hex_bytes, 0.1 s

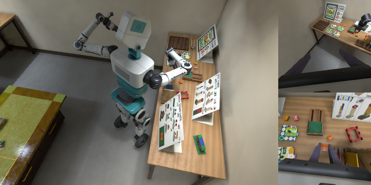R 398 1253 1244, 41 91 -9, -32 5 -95, 31. L -172 940 1457, 60 73 33, 50 -2 -87, 128. Base. Camera 1391, 0 80 61, 100 0 0

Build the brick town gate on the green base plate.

8BB8C67788187CB866FF7800800800800800800000800800800
